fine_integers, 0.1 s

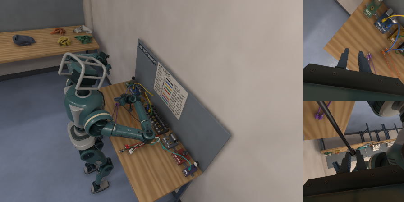R 280 43 272, -40 75 -52, -90 -42 8, 16. L 333 382 284, 25 14 -96, 47 -88 -1, 27. Base. Camera -140 -937 1344, 44 56 -70, 85 -51 13
28041,4325,27233,-19935,13268,11795,1576,33299,38229,28445,-29464,-7346,-4242,2675,0,0,0

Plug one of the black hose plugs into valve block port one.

27615,6805,31386,-19423,13081,12034,37,33315,38214,28438,-29471,-7347,-4239,2675,1,5,0
